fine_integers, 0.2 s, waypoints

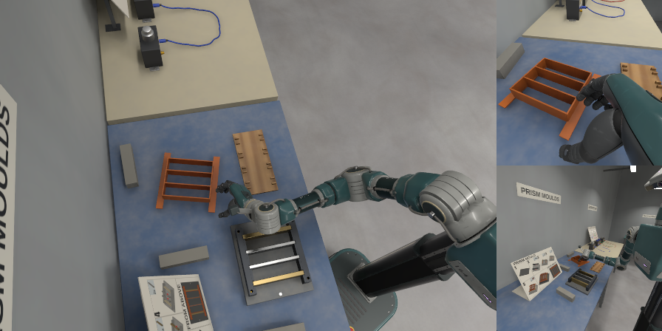R 391 -580 118, 48 -33 -82, -54 -84 2, 70, tips 15 4 124, 21 89 125, 4 90 126, -13 90 122, -28 91 108. Base. Camera 645 -264 1294, -32 -28 -91, -78 61 8
39069,-58007,11827,27121,-7915,8567,7049,1462,376,12444,2066,8891,12545,390,8959,12576,-1273,8987,12193,-2789,9140,10848,0,0,0

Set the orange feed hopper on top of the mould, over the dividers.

39782,-63257,11931,26798,-8479,8630,7044,1470,385,12447,2062,8911,12543,394,8979,12578,-1279,9006,12193,-2769,9107,10847,-9,-12,-1
